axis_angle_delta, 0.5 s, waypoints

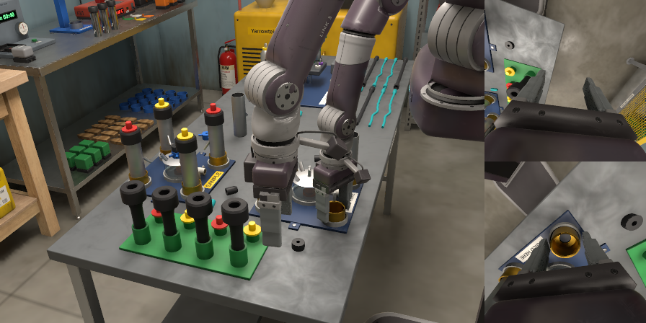R 284 137 36, 0 0 -100, 47 88 0, 64. L 305 472 230, 0 0 -100, -11 99 0, 74. Base. Camera 102 1049 681, 36 -80 -48, -92 -38 -6

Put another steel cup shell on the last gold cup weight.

right position: 0.3 -2.0 6.7; rotation: -0.25 0.11 -0.96 0.7
base: 0.0 0.0 0.0
